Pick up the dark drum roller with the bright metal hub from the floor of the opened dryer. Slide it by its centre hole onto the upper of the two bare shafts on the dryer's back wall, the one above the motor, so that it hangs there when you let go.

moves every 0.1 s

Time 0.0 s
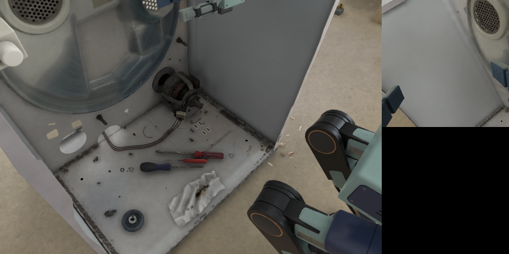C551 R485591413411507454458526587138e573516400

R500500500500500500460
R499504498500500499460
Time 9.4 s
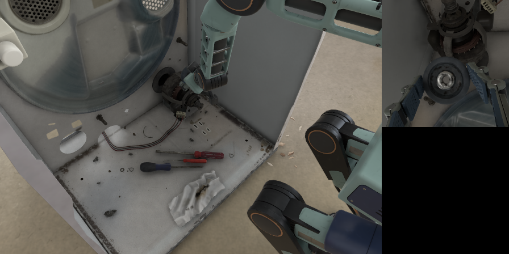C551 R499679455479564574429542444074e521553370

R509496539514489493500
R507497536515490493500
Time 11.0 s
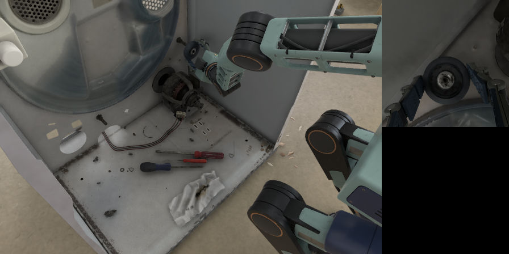C551 R500677485463525589459582460074e530587374

R499499502
R498497505
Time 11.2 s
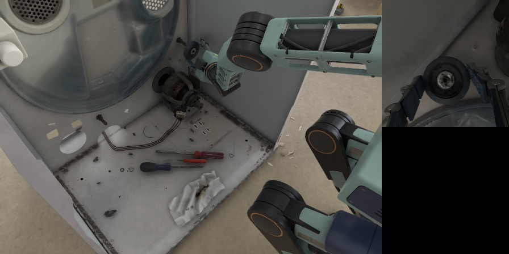C551 R500677485462525589458582460074e530587374

R497497507
R496497507
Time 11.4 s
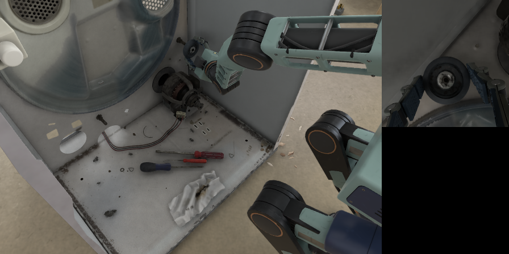C551 R499676486463525589458582460074e531587375

R496499506501500500500
R496499505
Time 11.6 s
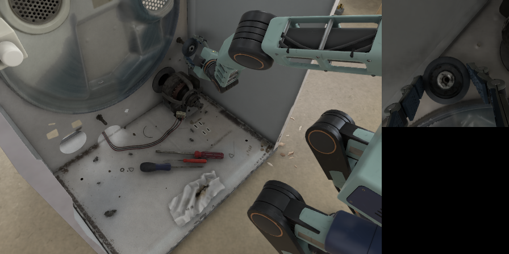C551 R498676488462524589458582460074e531587375

R496500505
R495499505
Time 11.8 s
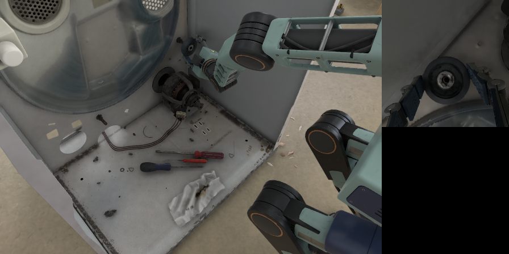C551 R497676489462524590458582461074e532588376

R496500505
R495500506
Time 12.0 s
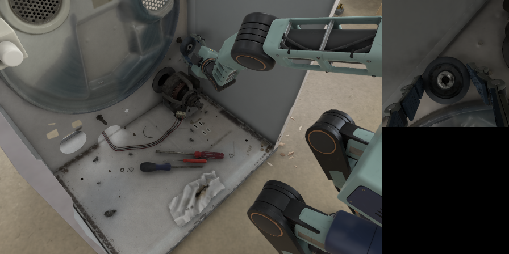C551 R496676490462524590458582461074e533589376

R494501507
R493501508
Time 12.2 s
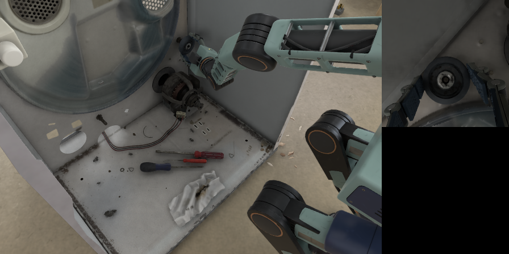C551 R495676492463524590458582461074e534590377

R492501508
R490501511499500500500
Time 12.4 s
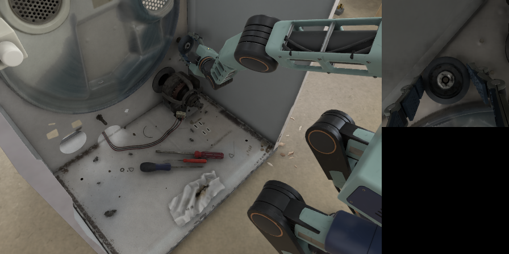C551 R494676492462523590458582461074e535591377

R489501511
R491501509
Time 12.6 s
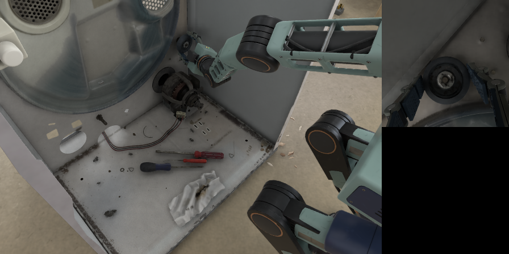C551 R493675494462524589458582460074e536592378

R494501507
R496501505
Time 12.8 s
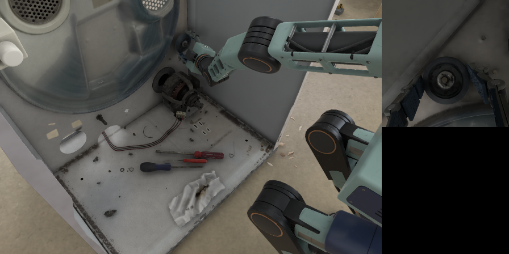C551 R491675495462524589458582460074e537593379

hold
R498501502
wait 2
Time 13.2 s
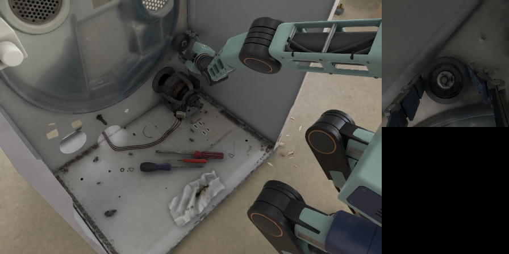C551 R491675496462524589458582460074e537593379

R498501502500500500518
hold
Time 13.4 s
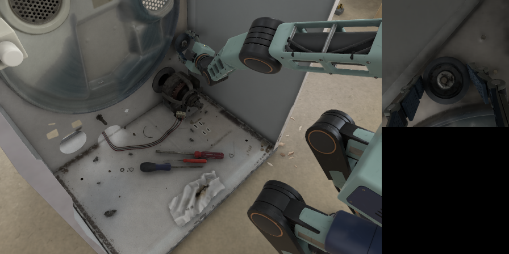C551 R490676496462524589458582460078e538593379

hold
hold
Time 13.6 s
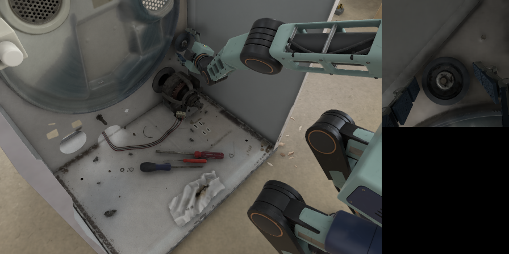C551 R490676496462524589458582460093e538594379

hold
hold
R501500499
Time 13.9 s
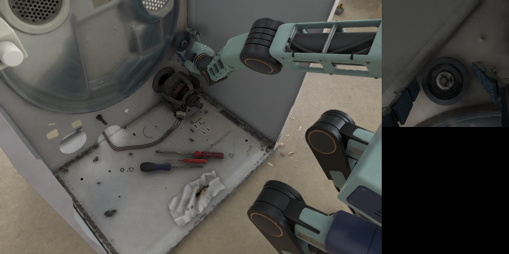C551 R490676496462524589458582460093e538594379

R503499495
R506498490
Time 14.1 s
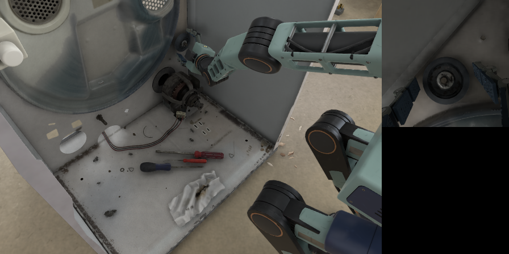C551 R491675495462524589458582460093e537593379

R510496482
R514495474
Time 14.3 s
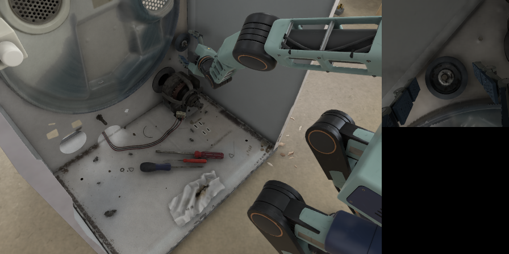C551 R494675490462524589458582460093e534589377

R516492467
R517491464
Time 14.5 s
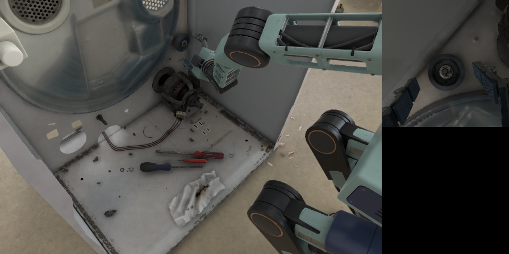C551 R498673483462524589458582460093e528584373

R515491468
R511493476
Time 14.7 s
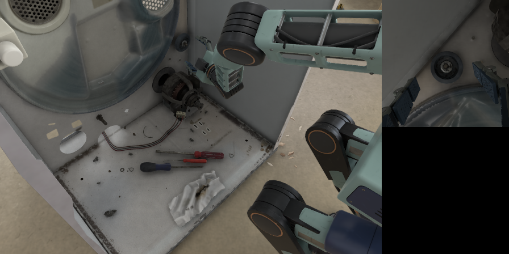C551 R500671478462524589458582460093e524580370

R507496483
R504498490
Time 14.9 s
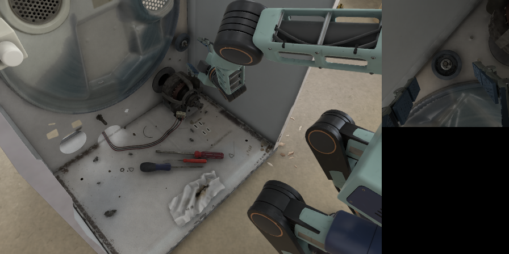C551 R502670473462524589458582460093e523578368

R503499496
hold
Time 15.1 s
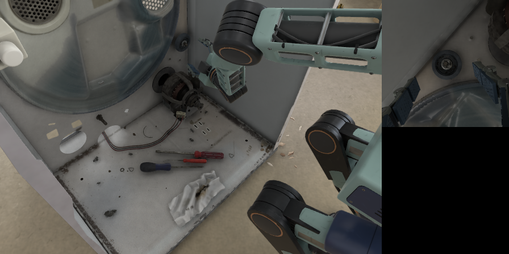C551 R502670472462524589458582460093e522577367

R500500500
hold
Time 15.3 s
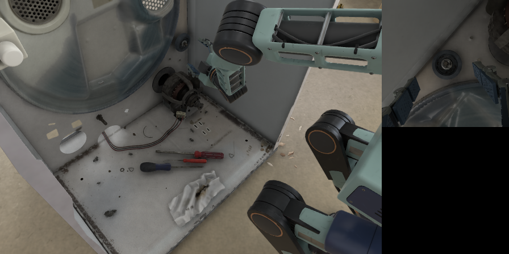C551 R502670472462524589458582460093e522577367

hold
hold
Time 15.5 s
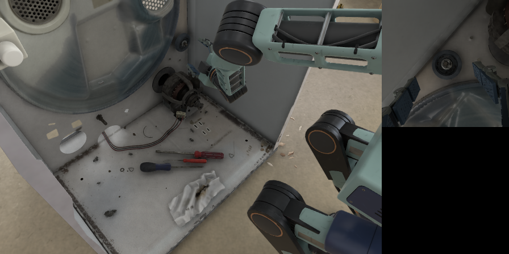C551 R502670472462524589458582460093e522577367

hold
hold
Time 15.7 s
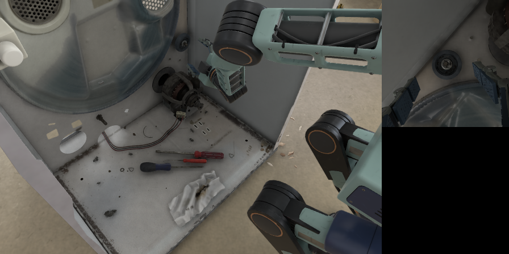C551 R502670472462524589458582460093e522577367

done
